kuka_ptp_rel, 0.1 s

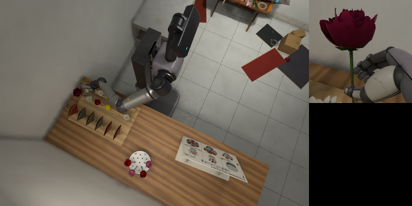R joints 124 132 -100 74 0 61 136, -475 -389 105, -13 -76 -64, -99 5 14, 22, tips 12 22 105, 18 56 105, 3 57 105, -11 57 102. Torso joints 829. Base. Camera 176 -488 1427, -10 21 -97, 90 44 1

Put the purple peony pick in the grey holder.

PTP_REL {A1 -0.04, A2 0.00, A3 0.06, A4 -0.03, A5 -0.02, A6 -0.02, A7 -0.03}
